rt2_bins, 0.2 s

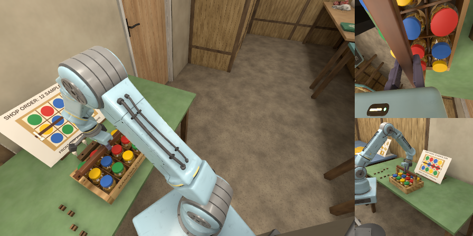R 492 192 156, -20 -9 -97, 87 45 -22, 23. Base. Camera 4 140 752, 55 -38 -74, -57 -82 0

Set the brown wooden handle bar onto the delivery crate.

0 126 129 126 135 114 128 203 128 128 128
